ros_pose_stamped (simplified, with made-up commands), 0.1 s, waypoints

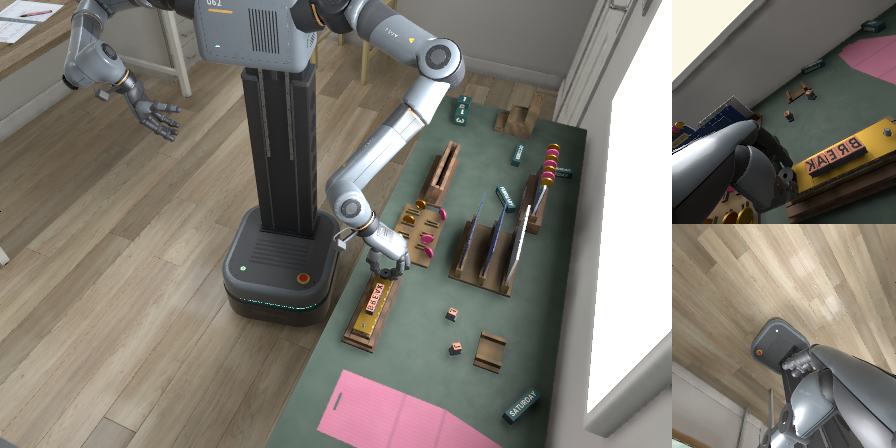R 249 -181 215, -9 91 -39, -20 -40 -89, 96, tips 17 -13 122, 29 106 123, 6 107 125, -18 107 121. L 504 420 65, 0 0 -100, -4 -100 0, 17, tips 17 -28 123, 25 -61 125, 6 -62 124, -14 -43 56. Base. Camera 1222 421 1009, -66 -11 -74, -19 98 2
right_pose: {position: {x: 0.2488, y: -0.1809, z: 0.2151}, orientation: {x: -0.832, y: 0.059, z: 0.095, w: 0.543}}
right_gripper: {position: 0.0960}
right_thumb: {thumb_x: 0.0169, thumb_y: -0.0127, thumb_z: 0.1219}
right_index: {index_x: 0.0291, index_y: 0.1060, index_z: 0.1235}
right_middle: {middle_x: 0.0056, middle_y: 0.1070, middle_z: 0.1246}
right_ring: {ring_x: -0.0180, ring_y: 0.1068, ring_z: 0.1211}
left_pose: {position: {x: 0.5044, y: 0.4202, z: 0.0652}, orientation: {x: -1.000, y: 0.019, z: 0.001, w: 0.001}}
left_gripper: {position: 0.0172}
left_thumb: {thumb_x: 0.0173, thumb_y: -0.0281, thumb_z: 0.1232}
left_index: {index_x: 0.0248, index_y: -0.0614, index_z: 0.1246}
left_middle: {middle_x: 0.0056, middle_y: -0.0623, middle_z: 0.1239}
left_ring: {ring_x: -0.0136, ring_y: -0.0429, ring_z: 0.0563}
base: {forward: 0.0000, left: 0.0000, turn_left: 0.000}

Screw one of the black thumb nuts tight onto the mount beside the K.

right_pose: {position: {x: 0.2490, y: -0.1808, z: 0.2148}, orientation: {x: -0.834, y: 0.054, z: 0.094, w: 0.541}}
right_thumb: {thumb_x: 0.0168, thumb_y: -0.0127, thumb_z: 0.1219}
left_pose: {position: {x: 0.5040, y: 0.4197, z: 0.0651}, orientation: {x: -1.000, y: 0.024, z: -0.001, w: -0.001}}
left_gripper: {position: 0.0027}
left_thumb: {thumb_x: 0.0183, thumb_y: -0.0431, thumb_z: 0.1192}
left_index: {index_x: 0.0238, index_y: -0.0532, index_z: 0.1222}
left_middle: {middle_x: 0.0056, middle_y: -0.0561, middle_z: 0.1216}
left_ring: {ring_x: -0.0135, ring_y: -0.0430, ring_z: 0.0563}
base: {forward: -0.0001, left: 0.0000, turn_left: 0.000}
